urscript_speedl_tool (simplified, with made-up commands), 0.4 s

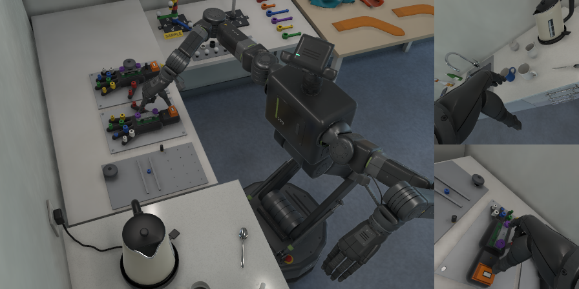R -198 1296 1205, 0 100 0, -95 0 -33, 71, tips 15 -11 123, 15 105 124, 6 43 77, -10 40 66, -22 39 59. L 357 1051 480, 0 100 0, 83 0 55, 96, tips 15 12 123, 21 -106 124, 4 -106 125, -13 -107 122, -28 -104 102. Base. Camera 2250, 3 78 62, 100 -4 0

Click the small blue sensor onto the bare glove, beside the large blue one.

right: speedl(in_tool([0.001, 0.001, -0.017, 0.00, 0.00, -0.04]), a=5)
right: rq_move(101)
right: set_thumb([0.000, 0.029, 0.001])
right: set_index([0.001, -0.020, 0.004])
right: set_middle([0.001, 0.002, -0.005])
right: set_ring([0.000, 0.000, 0.000])
right: set_little([0.000, 0.000, 0.000])
left: speedl(in_tool([0.000, 0.000, 0.000, 0.00, 0.00, 0.00]), a=5)
left: rq_move(0)
left: set_thumb([0.000, 0.000, 0.000])
left: set_index([0.000, 0.000, 0.000])
left: set_middle([0.000, 0.000, 0.000])
left: set_ring([0.000, 0.000, 0.000])
left: set_little([0.000, 0.000, 0.000])
set_base([0.000, 0.000, 0.000])
